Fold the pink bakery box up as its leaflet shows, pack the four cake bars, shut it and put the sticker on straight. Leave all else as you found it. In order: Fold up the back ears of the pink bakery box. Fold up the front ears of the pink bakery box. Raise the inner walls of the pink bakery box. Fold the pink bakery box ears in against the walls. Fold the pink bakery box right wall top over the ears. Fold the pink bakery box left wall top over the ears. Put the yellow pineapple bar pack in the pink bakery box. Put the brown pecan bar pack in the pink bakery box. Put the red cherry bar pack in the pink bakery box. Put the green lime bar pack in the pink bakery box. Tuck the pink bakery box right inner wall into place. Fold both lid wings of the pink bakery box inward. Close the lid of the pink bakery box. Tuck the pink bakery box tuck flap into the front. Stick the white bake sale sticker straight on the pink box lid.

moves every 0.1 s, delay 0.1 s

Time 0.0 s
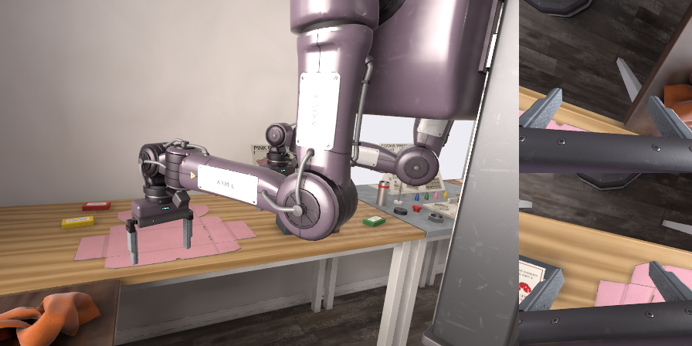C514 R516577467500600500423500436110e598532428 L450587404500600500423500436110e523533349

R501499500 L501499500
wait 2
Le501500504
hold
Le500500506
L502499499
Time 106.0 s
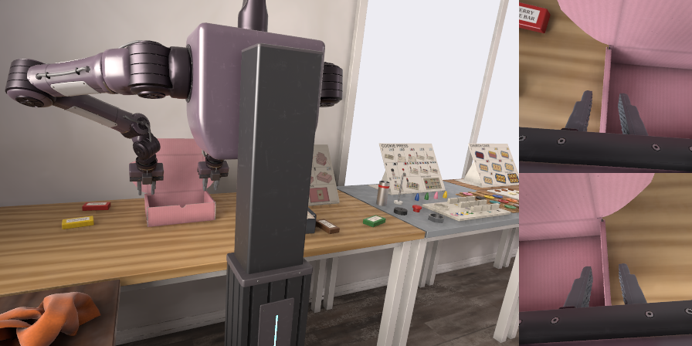C514 R455589540483587545592498540034e531501536 L399589517480587545592501538033e367497432

hold
R502499498 L502499499
R503498498 L502499499
L502499499
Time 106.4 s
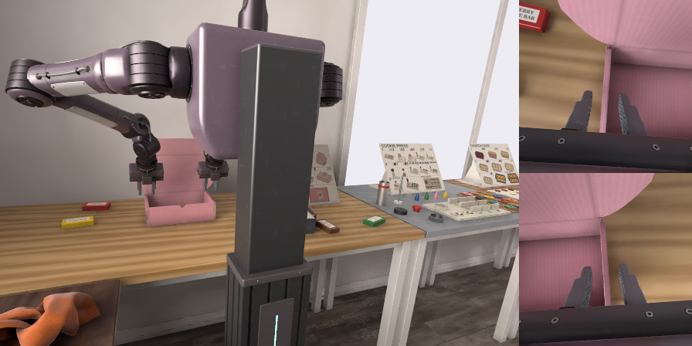C514 R455589540483587545592497540034e531501536 L400589517480587545592501538033e367497432

hold
hold
R518498500499500500540 L490498495499490500540
R538497501498500500540 L478497490499478499540
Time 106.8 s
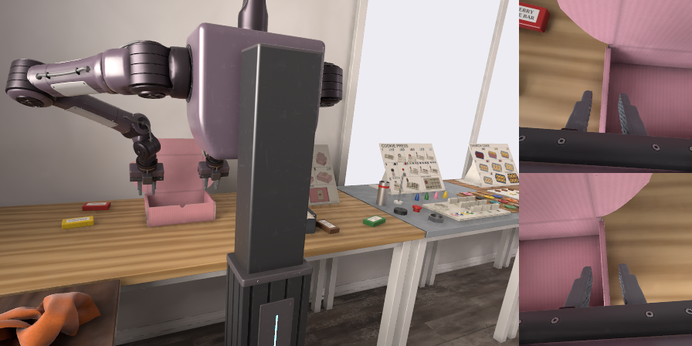C514 R458588540483588545592497540034e534500537 L397589516478588543590501544033e367497432

R553496503498499500540 L471496488499470499540
R561496503498499499540 L464497485498465499540
R563498501497499499540e564488493 L459499483498463499539
R562499499497499500532e568487485 L457502482499463498500
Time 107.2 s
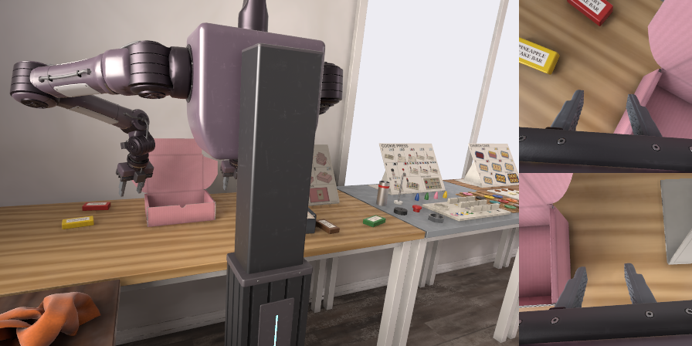C514 R484587541483589542591498541062e561496536 L382588509462589525557501582069e368498435

R562500497498499500500 L457503483499463498500
R563500496 L458503482499463498500e503499512
R563500496499500500500 L461502483499463498500e503494515
R563500495498500500500 L462502484500463498500e504489519
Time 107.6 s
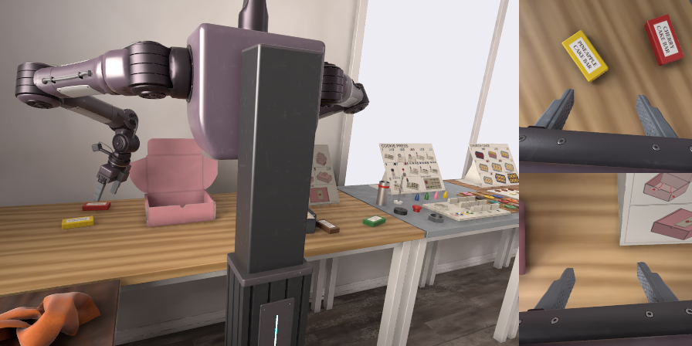C514 R511587540483590539591499542080e593492521 L363590502458591500503501600079e369497438

R564500493498499499500 L463504485501463498500e504484520
R563500491 L465505486501465499500e505489519
R562500489499500500500 L474513490501475499500e506502517
R562501485 L486521493500486499500
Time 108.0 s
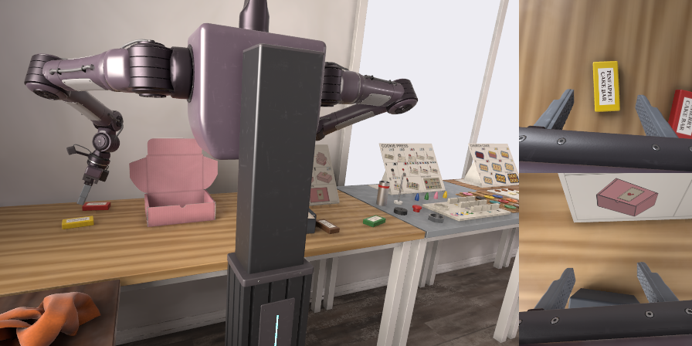C514 R539587537483591537591500542080e616489487 L348594496465592482454500589079e370493445

R560502480499499499500 L494515496500494500500
R556504474499499499500
R550509464e498484438
R540514459e493486447
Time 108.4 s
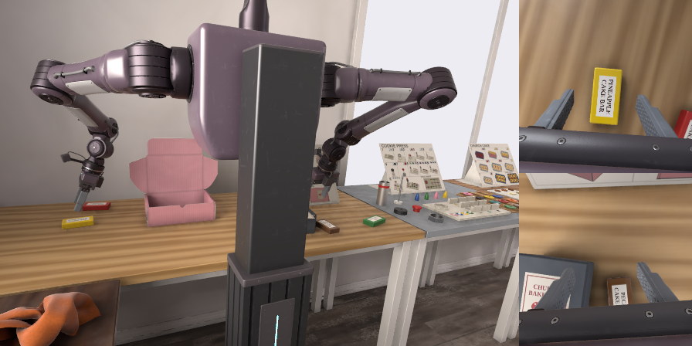C514 R564589526483592535590500543080e619483455 L347598496466592480449500586079e371495447

R525520469
R512524483 L500500499
R505516494
R502505499
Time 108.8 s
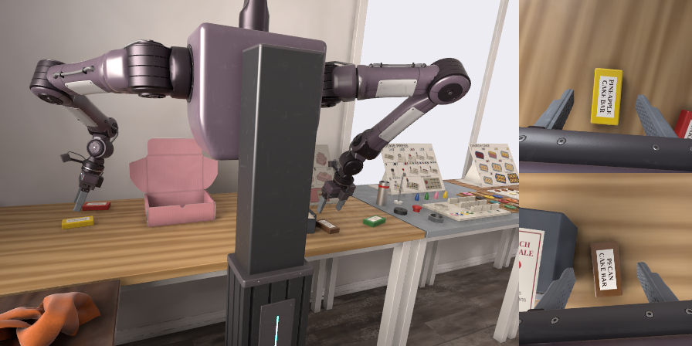C514 R571598517483592536590500543080e618481450 L347598495466592480450500586079e371496447

hold
R500499497
hold
hold
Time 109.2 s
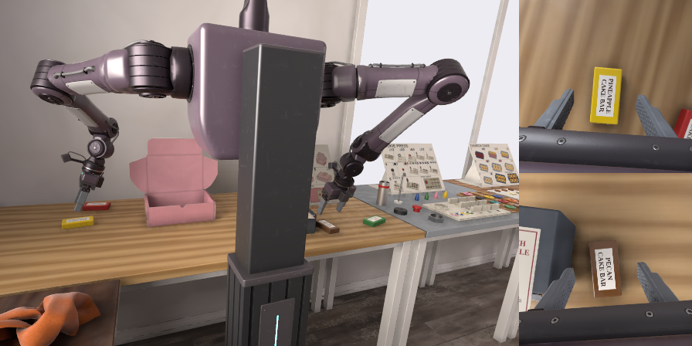C514 R571598516483592536590500543080e618481449 L347598495466592480450500586079e371495447

R499500500 L499500500
R498500501 L499500500
hold
hold
